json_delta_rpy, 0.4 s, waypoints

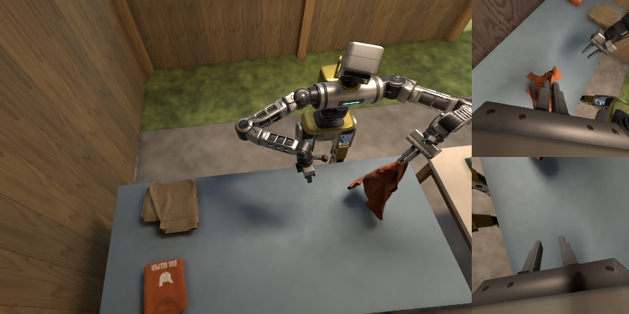R 360 -225 215, 17 21 -96, 98 4 18, 32. L 448 91 440, 23 -58 -78, -93 -36 -1, 6. Base. Camera 934 -557 1426, -52 0 -85, 11 99 -6

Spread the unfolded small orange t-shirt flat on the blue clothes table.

{"right": {"position": {"x": -0.1, "y": 0.1, "z": 0.1}}, "left": {"position": {"x": 1.8, "y": -20.3, "z": 67.0}, "rotation": {"roll": -8.0, "pitch": -3.2, "yaw": 6.0}}, "base": {"forward": -0.1, "left": 0.0, "turn_left": 0.0}}
